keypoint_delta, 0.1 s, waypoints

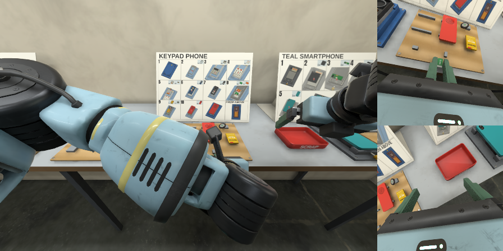R 318 206 278, 20 79 58, 95 0 -32, 110. L 70 299 253, 1 57 82, 100 -1 0, 14. Base. Head 0 35. Camera 315, 0 58 82, 100 0 0

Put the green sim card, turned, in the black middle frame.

R500500500 L494479502494500500503500500 B500500500 E499500
